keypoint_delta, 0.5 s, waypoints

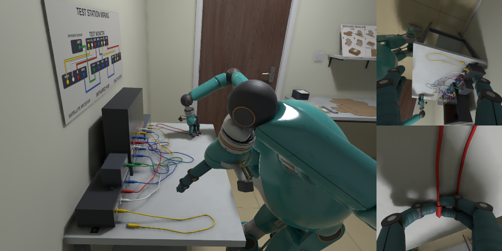R 68 613 1315, 26 96 6, 30 -14 94, 5, tips 0 -13 127, 12 8 129, -12 10 130. L 70 315 433, -12 90 41, -97 -1 -26, 126, tips 0 75 145, 12 -74 147, -12 -74 147. Base. Camera 613, 1 38 92, 100 -4 0

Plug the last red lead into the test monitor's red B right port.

R500478501503500504500501495t500508497i500493498m500492496 L499500501 B500500500
